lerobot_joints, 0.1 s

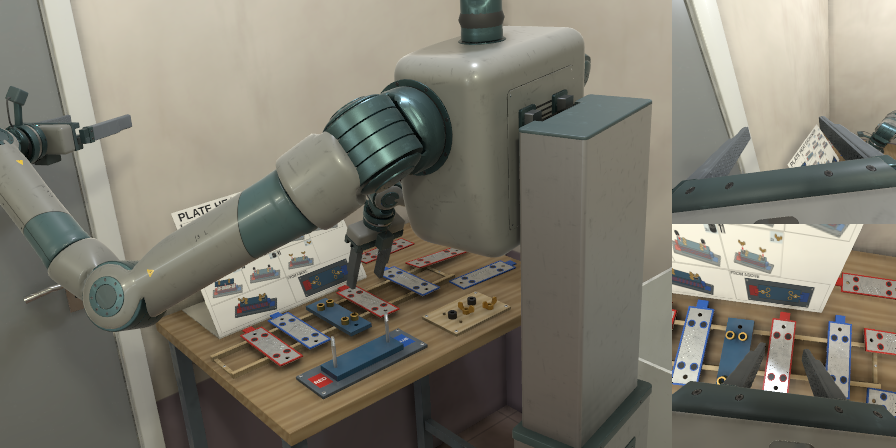R joints 28 36 -56 121 -157 97 72, 520 -200 72, 37 -8 -93, -21 -98 0, 68. L joints 50 34 -5 79 -73 78 -48, 745 266 536, 37 -93 -7, -93 -37 1, 128. Torso joints 896. Base. Camera -593 990 864, 66 -66 -37, -73 -68 -9
{"right_j1.pos": 27.9, "right_j2.pos": 36.3, "right_j3.pos": -55.7, "right_j4.pos": 121.3, "right_j5.pos": -157.3, "right_j6.pos": 96.9, "right_j7.pos": 72.5, "right_grip.pos": 53, "left_j1.pos": 50.4, "left_j2.pos": 33.9, "left_j3.pos": -5.1, "left_j4.pos": 79.4, "left_j5.pos": -73.0, "left_j6.pos": 77.7, "left_j7.pos": -48.4, "left_grip.pos": 100, "t1.pos": 896.0, "forward.pos": 0.0, "left.pos": 0.0, "turn_left.pos": 0.0}

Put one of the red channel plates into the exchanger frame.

{"right_j1.pos": 28.0, "right_j2.pos": 35.7, "right_j3.pos": -56.3, "right_j4.pos": 120.4, "right_j5.pos": -157.8, "right_j6.pos": 96.2, "right_j7.pos": 72.2, "right_grip.pos": 53, "left_j1.pos": 50.4, "left_j2.pos": 33.9, "left_j3.pos": -5.0, "left_j4.pos": 79.5, "left_j5.pos": -72.9, "left_j6.pos": 77.7, "left_j7.pos": -48.3, "left_grip.pos": 100, "t1.pos": 896.0, "forward.pos": 0.0, "left.pos": 0.1, "turn_left.pos": 0.0}
